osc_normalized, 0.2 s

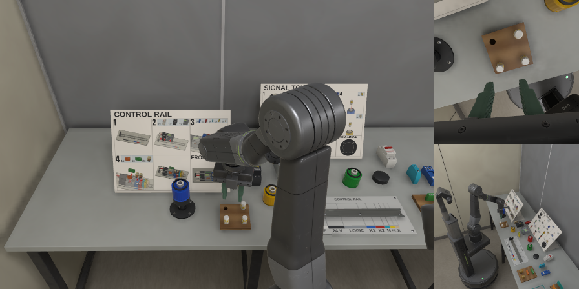R 432 -36 145, 0 0 -100, -62 -79 0, 36. Base. Camera -155 313 918, 69 -35 -64, -45 -89 0

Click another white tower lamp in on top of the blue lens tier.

[0.020, 0.037, -0.104, -0.003, -0.001, 0.212, 0.35, 0.000, 0.000, 0.000]
